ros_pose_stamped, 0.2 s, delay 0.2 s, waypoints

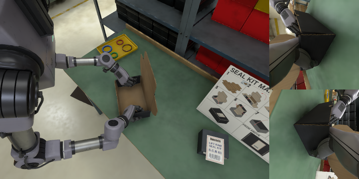R 336 -135 31, 72 -10 -69, 11 99 -3, 5, tips 13 36 124, 21 55 124, 5 56 124, -12 55 121, -30 55 109. L 355 101 31, 71 4 -70, 2 100 7, 4, tips 12 -37 123, 21 -55 125, 5 -56 124, -12 -55 121, -30 -54 109. Base. Camera 275 -452 841, 8 52 -85, 96 -26 -6
right_pose: {position: {x: 0.3359, y: -0.1352, z: 0.0307}, orientation: {x: 0.047, y: 0.917, z: -0.036, w: 0.395}}
right_gripper: {position: 0.0047}
right_thumb: {thumb_x: 0.0127, thumb_y: 0.0357, thumb_z: 0.1240}
right_index: {index_x: 0.0211, index_y: 0.0549, index_z: 0.1242}
right_middle: {middle_x: 0.0050, middle_y: 0.0559, middle_z: 0.1243}
right_ring: {ring_x: -0.0115, ring_y: 0.0554, ring_z: 0.1214}
right_little: {little_x: -0.0297, little_y: 0.0548, little_z: 0.1091}
left_pose: {position: {x: 0.3547, y: 0.1009, z: 0.0309}, orientation: {x: 0.021, y: 0.922, z: 0.029, w: 0.384}}
left_gripper: {position: 0.0036}
left_thumb: {thumb_x: 0.0119, thumb_y: -0.0369, thumb_z: 0.1234}
left_index: {index_x: 0.0212, index_y: -0.0552, index_z: 0.1245}
left_middle: {middle_x: 0.0050, middle_y: -0.0558, middle_z: 0.1241}
left_ring: {ring_x: -0.0115, ring_y: -0.0555, ring_z: 0.1214}
left_little: {little_x: -0.0296, little_y: -0.0542, little_z: 0.1093}
base: {forward: 0.0000, left: 0.0000, turn_left: 0.000}

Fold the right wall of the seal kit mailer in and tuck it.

right_pose: {position: {x: 0.3472, y: -0.1124, z: 0.0307}, orientation: {x: 0.046, y: 0.915, z: -0.032, w: 0.399}}
right_gripper: {position: 0.0011}
right_thumb: {thumb_x: 0.0197, thumb_y: 0.0709, thumb_z: 0.1070}
right_index: {index_x: 0.0202, index_y: 0.0404, index_z: 0.1177}
right_middle: {middle_x: 0.0050, middle_y: 0.0490, middle_z: 0.1213}
right_ring: {ring_x: -0.0113, ring_y: 0.0506, ring_z: 0.1200}
right_little: {little_x: -0.0293, little_y: 0.0532, little_z: 0.1088}
left_pose: {position: {x: 0.3563, y: 0.1263, z: 0.0309}, orientation: {x: 0.021, y: 0.922, z: 0.029, w: 0.386}}
left_gripper: {position: 0.0006}
left_thumb: {thumb_x: 0.0175, thumb_y: -0.0686, thumb_z: 0.1076}
left_index: {index_x: 0.0202, index_y: -0.0405, index_z: 0.1181}
left_middle: {middle_x: 0.0050, middle_y: -0.0500, middle_z: 0.1210}
left_ring: {ring_x: -0.0115, ring_y: -0.0505, ring_z: 0.1198}
left_little: {little_x: -0.0298, little_y: -0.0522, little_z: 0.1085}
base: {forward: 0.0000, left: 0.0004, turn_left: 0.000}
